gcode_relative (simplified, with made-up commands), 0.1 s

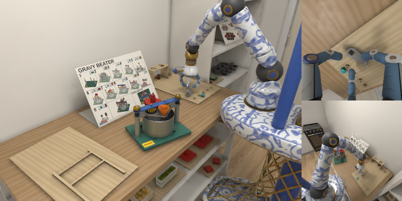R 464 19 938, 0 0 -100, 43 -90 0, 49, tips 0 -33 133, 28 16 133, -28 16 133. Base. Camera -197 1098 1526, 59 -66 -47, -75 -67 0

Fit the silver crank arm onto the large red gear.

G91 G1 X0.4 Y-0.6 Z-0.5 A0.0 B0.0 C0.0 S48.7
